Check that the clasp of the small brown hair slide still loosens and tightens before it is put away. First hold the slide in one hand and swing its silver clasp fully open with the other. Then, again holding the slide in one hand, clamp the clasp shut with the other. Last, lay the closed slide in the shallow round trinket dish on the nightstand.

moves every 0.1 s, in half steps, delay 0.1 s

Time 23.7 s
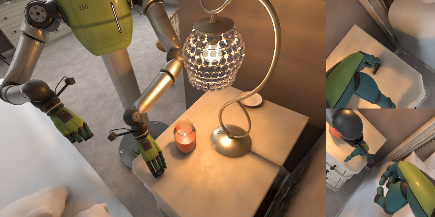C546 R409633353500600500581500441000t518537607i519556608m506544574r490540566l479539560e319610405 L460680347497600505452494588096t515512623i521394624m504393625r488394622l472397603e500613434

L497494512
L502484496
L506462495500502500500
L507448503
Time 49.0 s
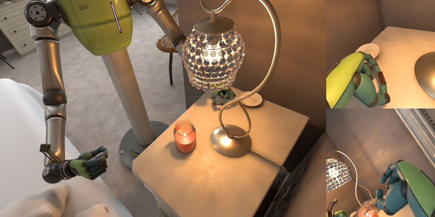C546 R434631335583503556550454427006t517532606i518562608m506543574r491541566l479539560e361625403 L553673413512592463401507485019t518477607i518431609m506455563r490457556l478458551e508635512

L595488530530482498500e542482460
L595488530529482496500e543480457
L597488529531480495500e543476454
L594488528529480496500e541474451
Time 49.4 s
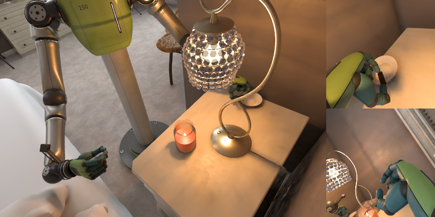C546 R434631335583503556550454427006t517532606i518562608m506543574r491541566l479539560e361625403 L575670421518597487405514473019t518477607i518431609m506455563r490457556l478458551e518631504

L589488527528482497500e538474453
L553494519518490497500
hold
L500500500
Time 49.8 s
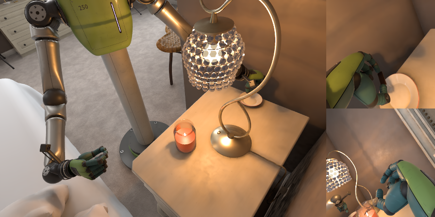C546 R434631335583503556550454427006t517532606i518562608m506543574r491541566l479539560e361625403 L592668427520598507409521465019t518477607i518431609m506455563r490457556l478458551e526626494

hold
hold
hold
L497522502
L495544506500498500500
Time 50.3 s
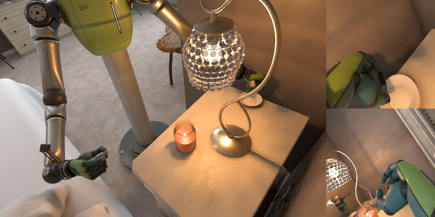C546 R434631335583503556550454427006t517532606i518562608m506543574r491541566l479539560e361625403 L593668428521597508409523465019t518477607i518431609m506455563r490457556l478458551e526626494

L495546506
L497536502
L498526501
L500522500
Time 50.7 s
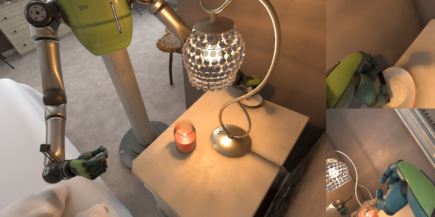C546 R434631335583503556550454427006t517532606i518562608m506543574r491541566l479539560e361625403 L591678429521597508409522465019t518477607i518431609m506455563r490457556l478458551e523628494

L500516500
L500512500
hold
hold
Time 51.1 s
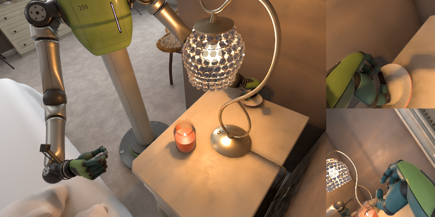C546 R434631335583503556550454427006t517532606i518562608m506543574r491541566l479539560e361625403 L591681429521597508409523465019t518477607i518431608m506455563r490457556l478458551e522629493

hold
L500504500
L500506500
L500506500
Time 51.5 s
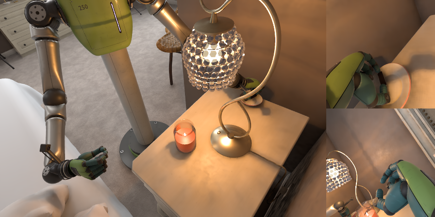C546 R434631335583503556550454427006t517532606i518562608m506543574r491541566l479539560e361625403 L591681429521597508409523465019t518477607i518431608m506455563r490457556l478458551e522629493

hold
hold
L500502500t500492497i501508497
Lt501500500i500501500
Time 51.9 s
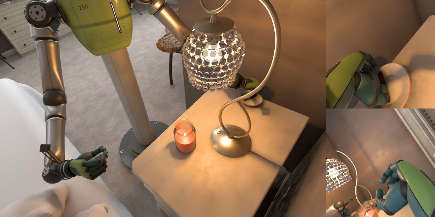C546 R434631335583503556550454427006t517532606i518562608m506543574r491541566l479539560e361625403 L591681429521597508409523465019t518477607i518431608m506455563r490457556l478458551e522629493

L500500500t500501500i500499500
Lt500502500i500498500
L501500502t499503500i500497500
L501496502t499504500i499494500m500501502r500501502l500501501
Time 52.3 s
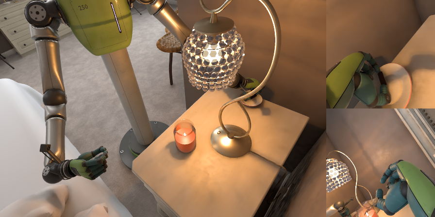C546 R434631335583503556550454427006t517532606i518562608m506543574r491541566l479539560e361625403 L591681429521597508409523465021t518478607i518430608m506455563r490457556l478458551e522629493

L500484500t498505500i499493499m500501506r500502504l500501504
L500474500i499495499m500502507l500501503
L501460502m500501507r500501506l501501505
L501444504m500500505l500500503e517486513
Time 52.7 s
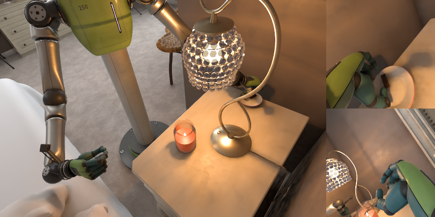C546 R434631335583503556550454427006t517532606i518562608m506543574r491541566l479539560e361625403 L591677429521597508409522465029t516484607i517423608m506457569r490459559l478460554e522629494

L500430510m500499504r500500504l500500503e521484519
L501420514r500500502l500500502e521482522
L501416519r500500502e521482522
L500422520e521482519
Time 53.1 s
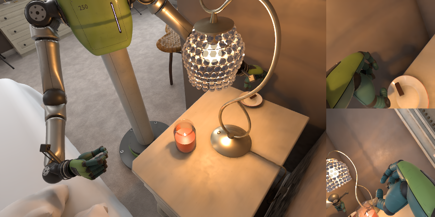C546 R434631335583503556550454427006t517532606i518562608m506543574r491541566l479539560e361625403 L592661431521597508409523465029t516484607i516423607m506457574r490459564l478460558e526626498

L501454512r500500501
L500486503l501501501
hold
hold
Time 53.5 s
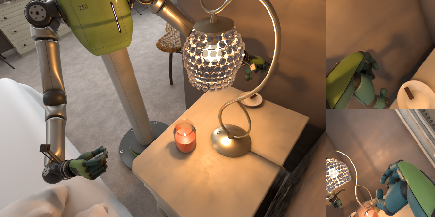C546 R434631335583503556550454427006t517532606i518562608m506543574r491541566l479539560e361625403 L591652433521597508409522465029t516484607i516423607m506456574r490459566l478461559e529623501

hold
hold
hold
hold
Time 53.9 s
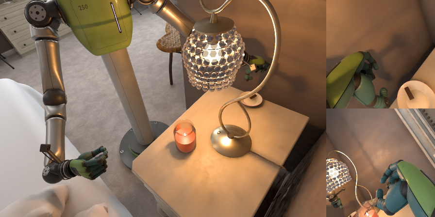C546 R434631335583503556550454427006t517532606i518562608m506543574r491541566l479539560e361625403 L591652433521597508409522465029t516484607i516423607m506456574r490459566l479461559e529623500

hold
hold
